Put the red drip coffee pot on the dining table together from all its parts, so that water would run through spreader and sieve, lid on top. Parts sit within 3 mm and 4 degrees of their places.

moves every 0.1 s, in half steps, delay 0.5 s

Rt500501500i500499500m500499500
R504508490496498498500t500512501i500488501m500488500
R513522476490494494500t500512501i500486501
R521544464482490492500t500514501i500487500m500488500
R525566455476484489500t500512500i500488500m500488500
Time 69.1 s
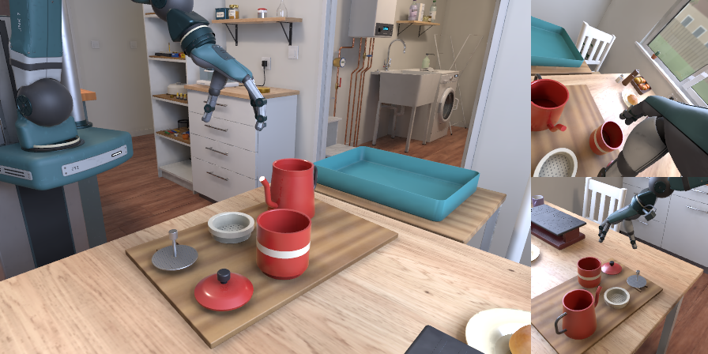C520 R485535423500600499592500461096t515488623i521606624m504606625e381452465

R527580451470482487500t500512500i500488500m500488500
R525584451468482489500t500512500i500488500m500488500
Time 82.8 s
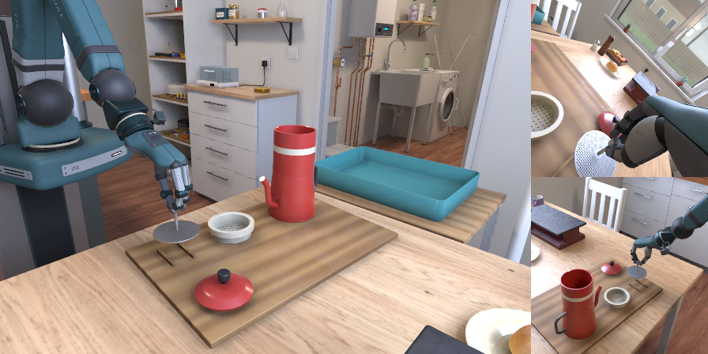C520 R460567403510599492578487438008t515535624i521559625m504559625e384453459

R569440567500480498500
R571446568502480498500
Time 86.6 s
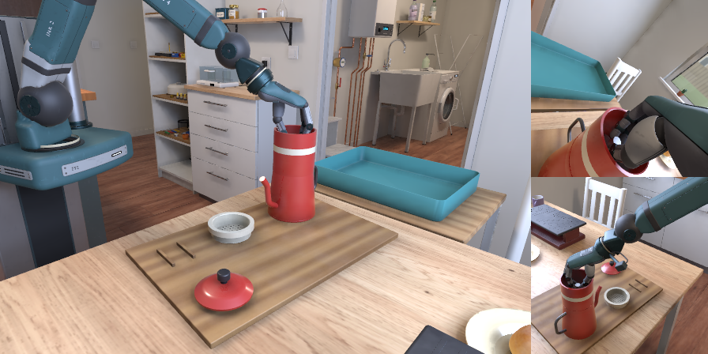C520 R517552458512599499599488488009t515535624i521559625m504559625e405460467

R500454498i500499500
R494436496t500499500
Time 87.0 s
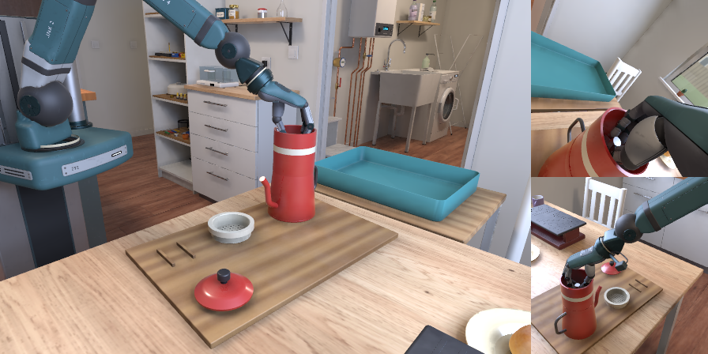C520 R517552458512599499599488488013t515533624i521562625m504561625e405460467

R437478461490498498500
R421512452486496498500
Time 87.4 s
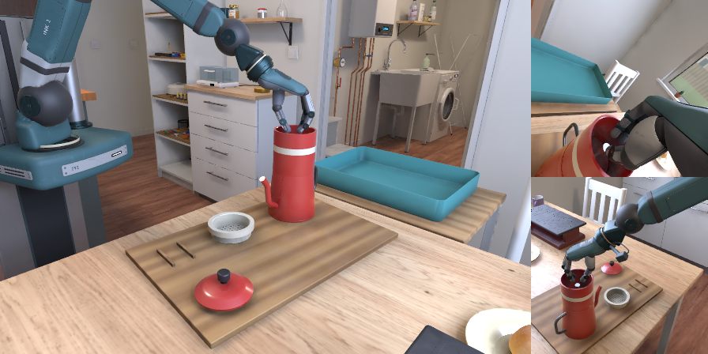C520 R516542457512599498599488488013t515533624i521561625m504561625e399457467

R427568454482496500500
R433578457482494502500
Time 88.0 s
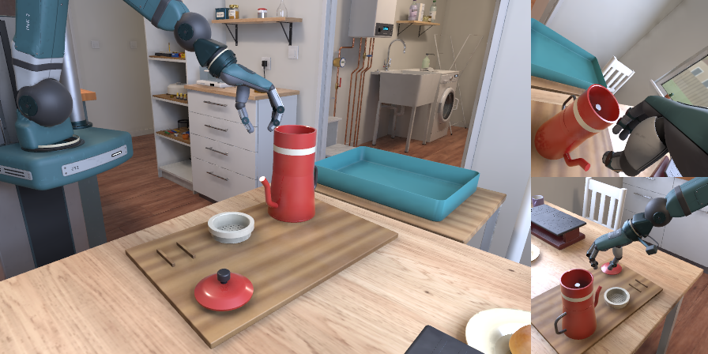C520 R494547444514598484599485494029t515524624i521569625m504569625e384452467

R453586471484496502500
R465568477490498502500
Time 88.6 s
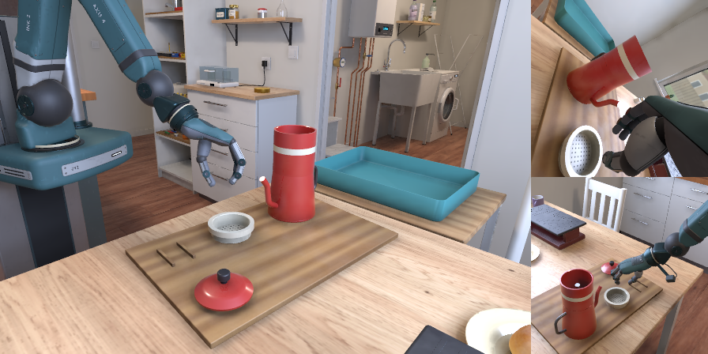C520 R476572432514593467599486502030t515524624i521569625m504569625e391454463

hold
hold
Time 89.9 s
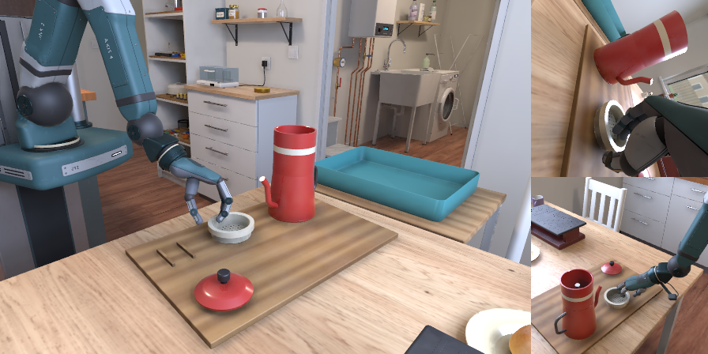C520 R471591429514591462599486504030t515524624i521569625m504569625e407462455

Ri500496500m500496500
Rt500503500i500496500m500496500
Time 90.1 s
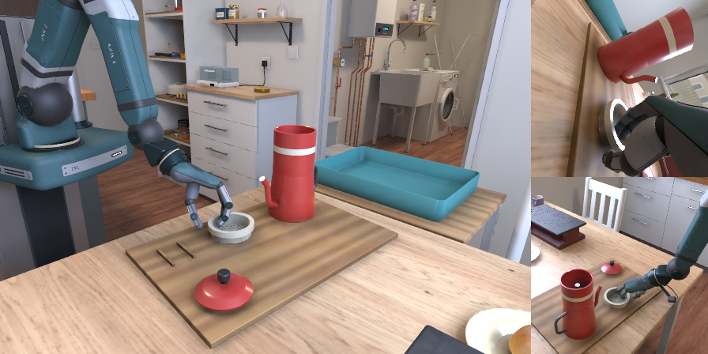C520 R471593429514591462599486504030t515524624i521569625m504569625e409463454

Ri500496500m500496500
Rt500503500i500496500m500496500
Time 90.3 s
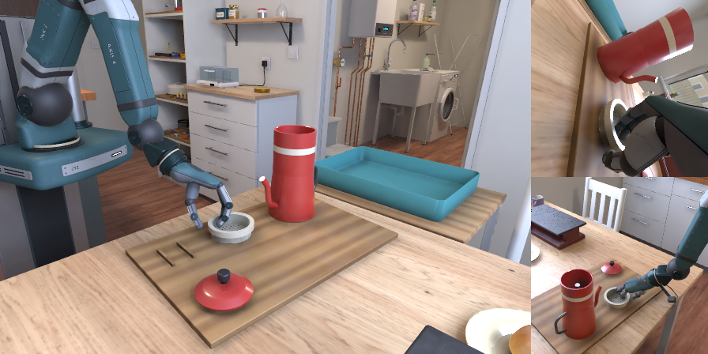C520 R471593429514591461599486504029t515524624i521569625m504569625e409463454

Rt500503500i500496500m500496500
Rt500503500i500496500m500496500
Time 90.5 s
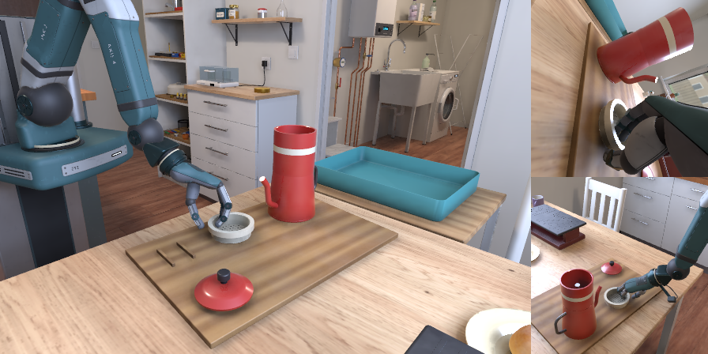C520 R471593429514591462599486504022t515528624i521565625m504565625e409463454

Rt500503500i500496500m500496500
Rt500503500i500495500m500496500
Rt500503500i500495500m500495500
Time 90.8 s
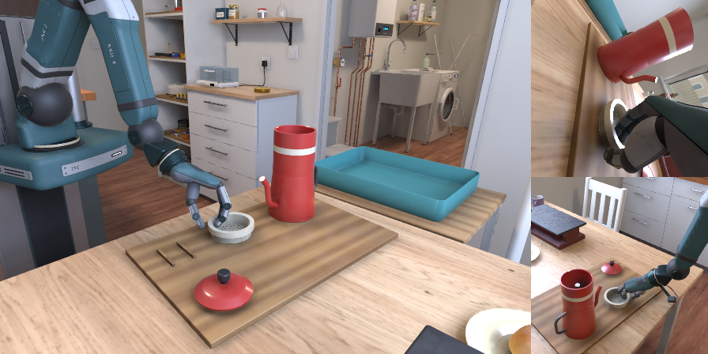C520 R471593429514591462599486504018t515529624i521563625m504563625e409463454

Rt500499500i500498500m499500500
Rt501507498i500496498m500498499
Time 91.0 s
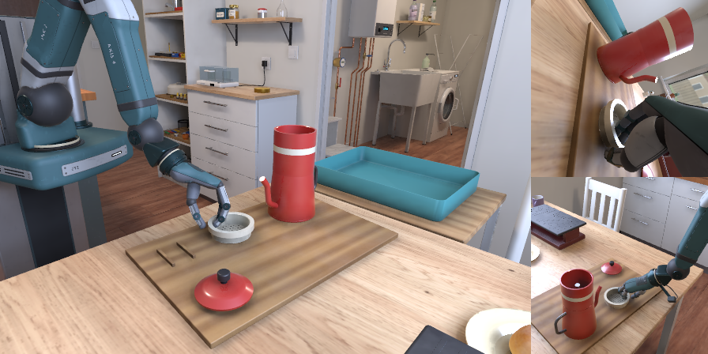C520 R471593429514591461599486504013t515531624i521560625m504560625e409463454

Rt502516495i499491496m500496498
Rt502522492i499488494m501494497
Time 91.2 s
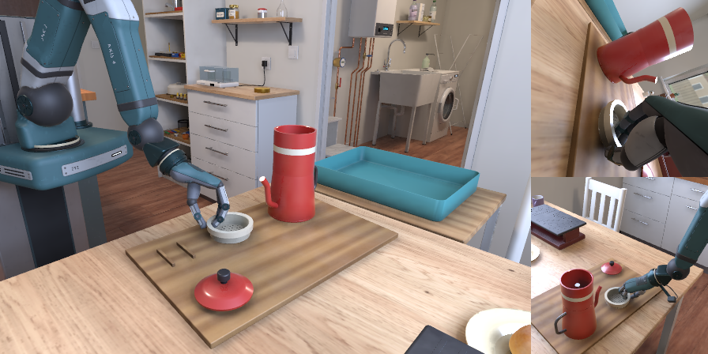C520 R471593429514591461599486504010t515533624i521558625m504558625e409463454

hold
R500492500t502520492i499486494m500492496
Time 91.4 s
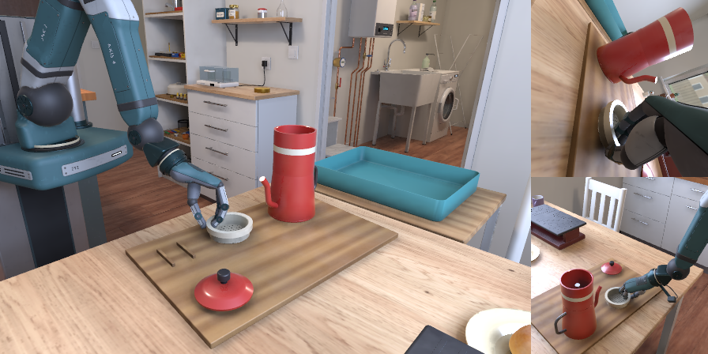C520 R471593429514591461599486504008t515533624i521556626m504556626e409463455

R500480500
R498462500
R496444498t502519493
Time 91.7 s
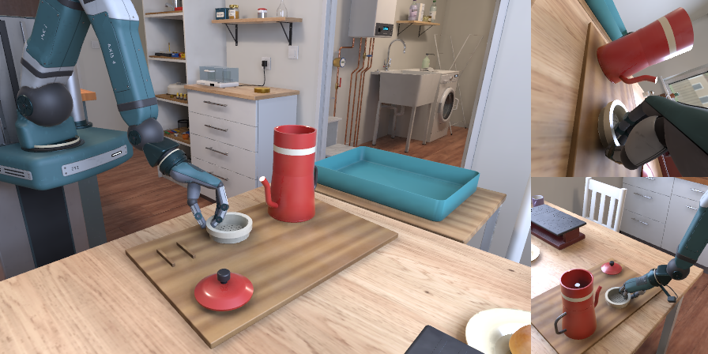C520 R471593429514591462599486504006t515534624i521555625m504556625e409463454

R496424496500502500500
R498408496
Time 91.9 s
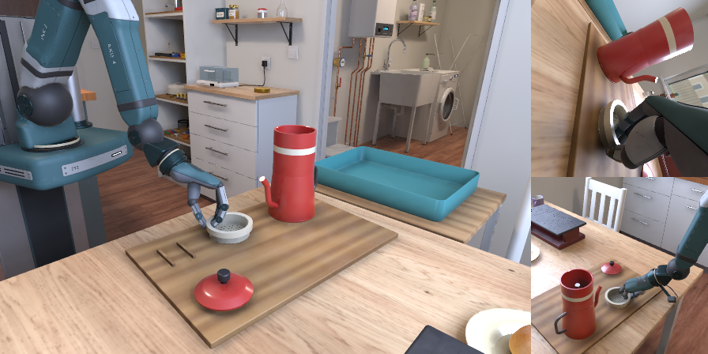C520 R471593429514591461599486504005t515535624i521555625m505556625e409463454

R500398500500500502500
R504396502
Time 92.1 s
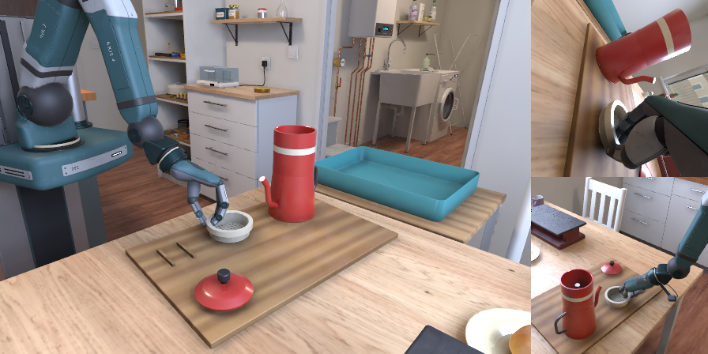C520 R471590429514591462599487504005t515536623i520555625m504556625e405461456

R510398506500498500500
R516400512500496500500
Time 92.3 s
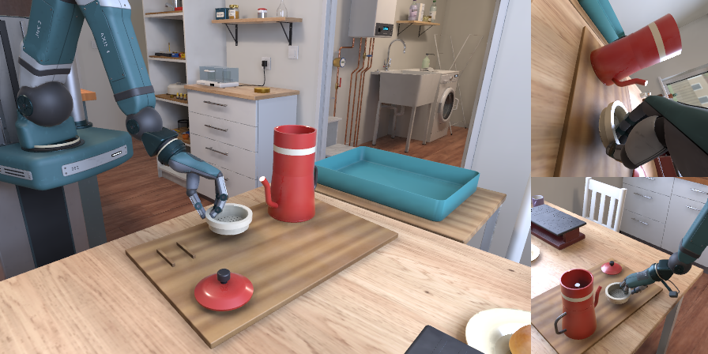C520 R470585429514591461599487504005t515536623i520555625m504556625e401459458

R524404519500494502500
R535408525500490502500
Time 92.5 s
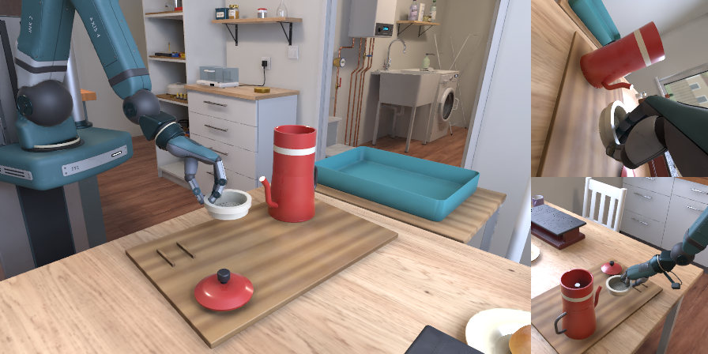C520 R470575428514591461599486503005t515536624i520555625m504556625e392455461

R549420533500488500500
R561432545500486500500
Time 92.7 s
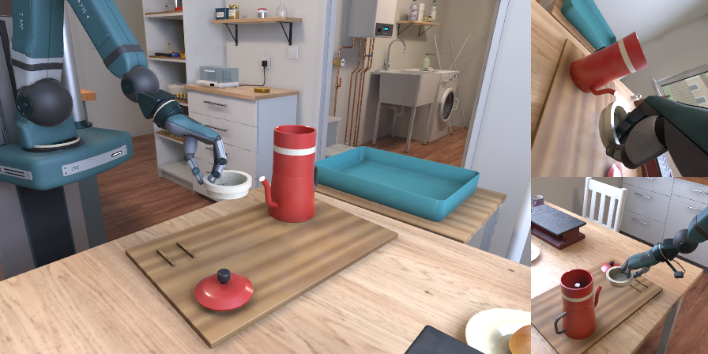C520 R470561429513591462599487504005t515536624i520555625m504556625e377451468

R569452553500484500500
R577470558500482500500
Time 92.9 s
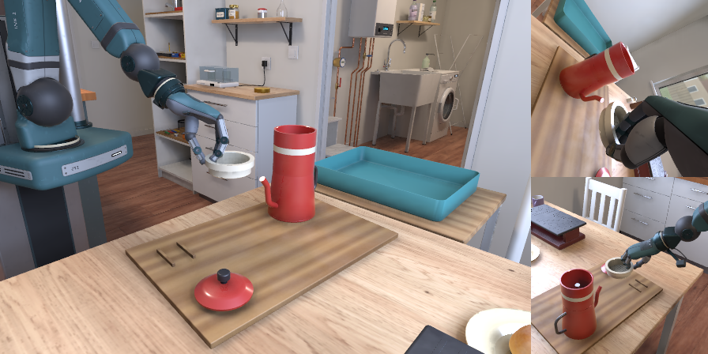C520 R472553430514591462599487505005t515536624i520555625m504556625e373451469

R579488560500482500500
R577504560500484500500
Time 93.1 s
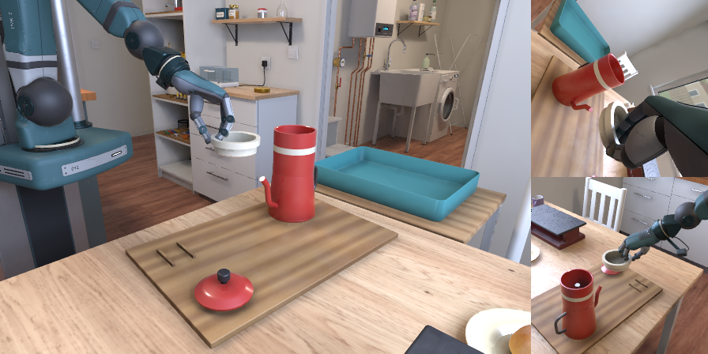C520 R475543432514591462599488509005t515536624i520555625m504556625e369451471

R565512553502488498500
R549514541502492498500t501519493
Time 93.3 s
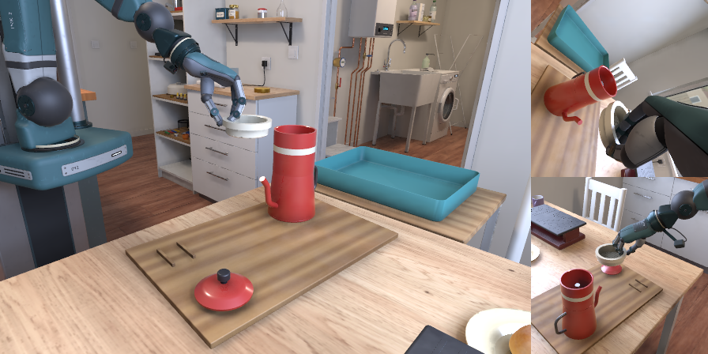C520 R482535437516591463598488514005t515536624i520555625m504556625e369451471

R529510525500494498500
hold
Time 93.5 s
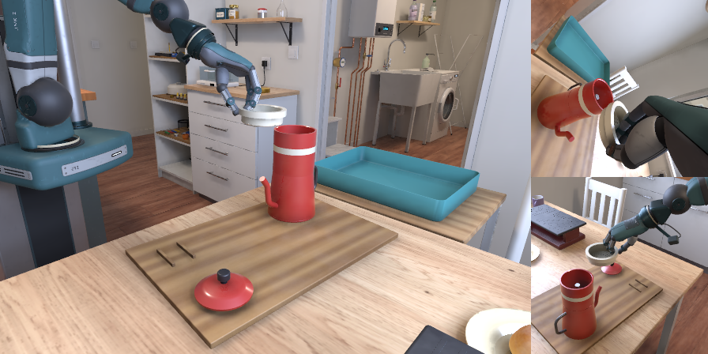C520 R490532442518591464597489520005t515536624i520555625m504556625e374451470

hold
hold
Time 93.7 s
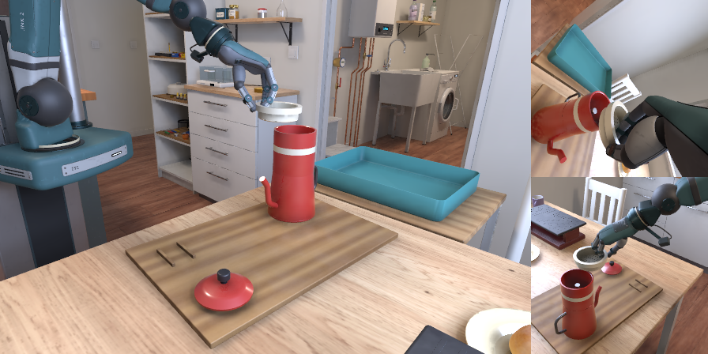C520 R498532448520592465596489526005t515536624i520555625m504556625e380452469

R500500502
R500502502
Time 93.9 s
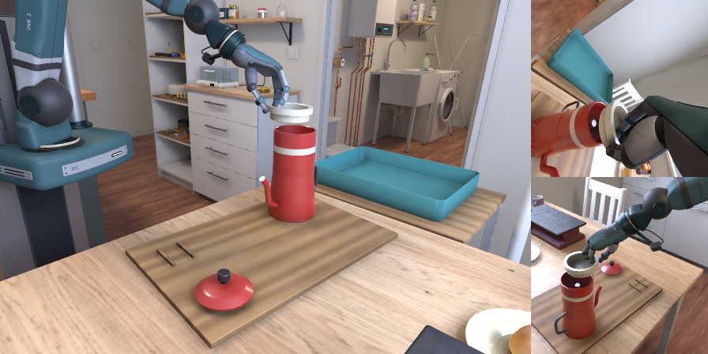C520 R504533453521592466595489529005t515536624i520555625m504556625e386453469

R502512504500498502500
R504524504498496506500
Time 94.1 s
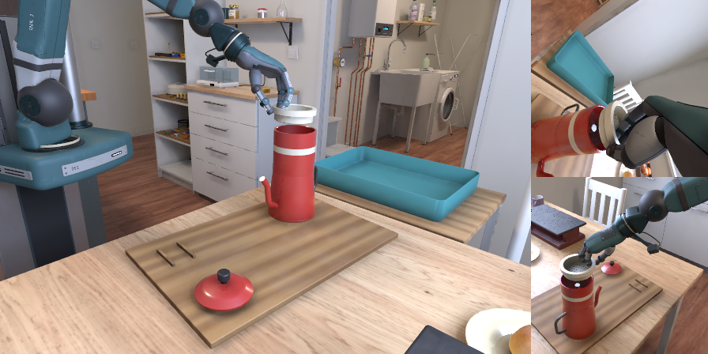C520 R505534454522592466595489530005t515536624i520555625m504556625e387453469

R506524504
R504520504
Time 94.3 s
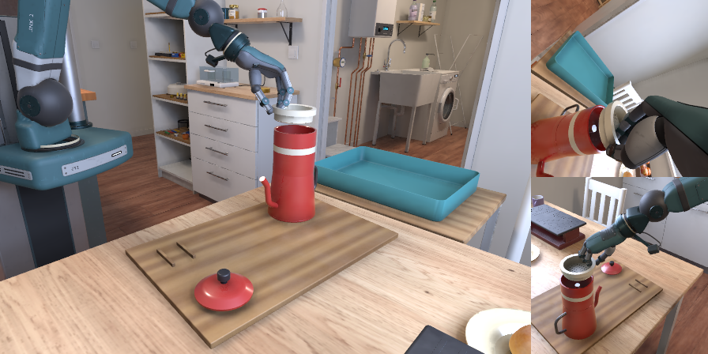C520 R505534454522591466595489530005t515536624i520555625m504556625e387453469

R502520502
R502520500
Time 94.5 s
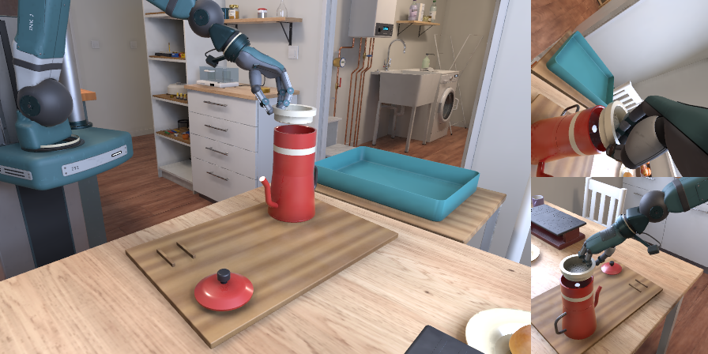C520 R505534454522592466595489531005t515536624i520555625m504556625e387453469

R502522500
R500522502
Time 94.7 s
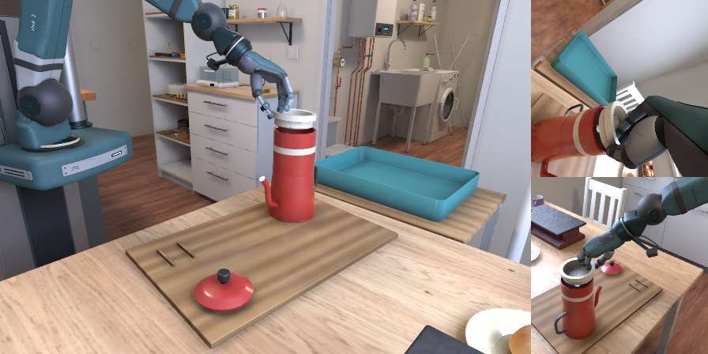C520 R506537455520592466594491532005t515536624i520555625m504556625e389453469

R500512502
hold
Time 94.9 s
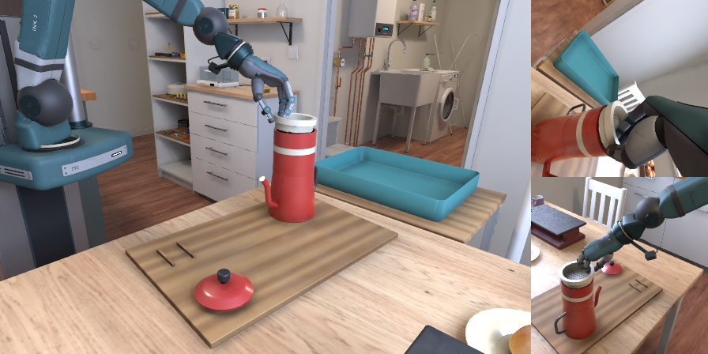C520 R506540455520592466594491532005t515536624i520555625m504556625e390454469

hold
R500500500t500510497i500493498m500497499
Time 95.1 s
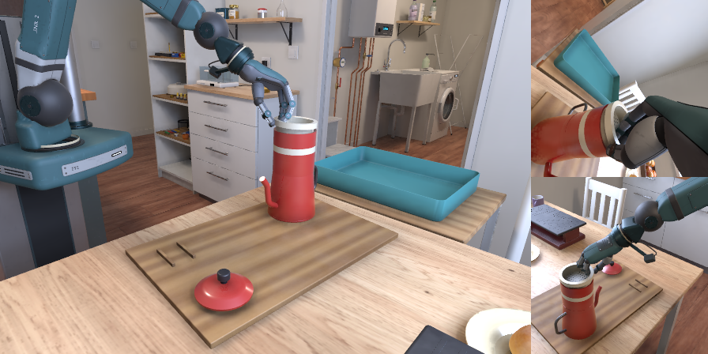C520 R507542455520592466594491532005t515535624i520555625m504556625e392454469

Rt500501500i500499500m500499500
Rt500498500i500502500m500502500
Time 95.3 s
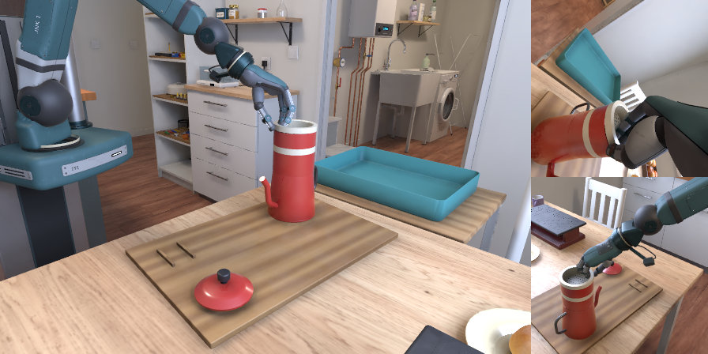C520 R507544455520592466594491532005t515535624i520555625m504555625e393454468

Rt500496500i500504500m500504500
Rt500493500i500511500m500508500
Rt500493500i501509500m500509500
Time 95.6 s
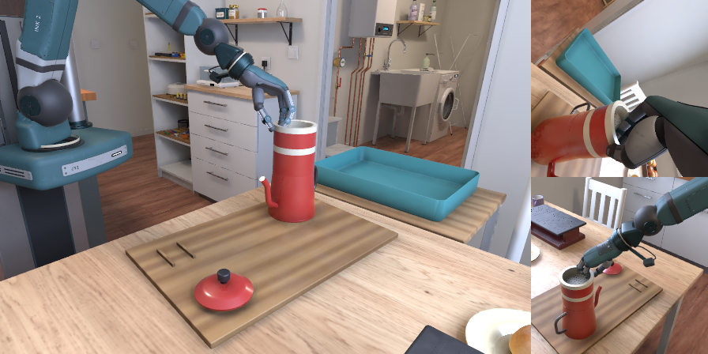C520 R507544455520592466594491532005t515535624i520555625m504555625e393455468

Rt501497500
hold
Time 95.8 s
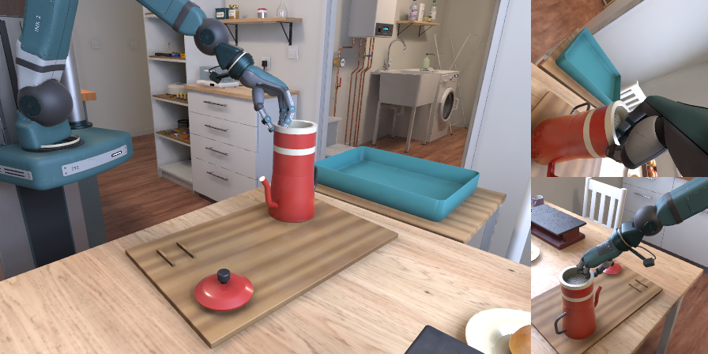C520 R507544455520592466594491532007t515534624i520556625m503556625e393455468

R500488500
R500466500
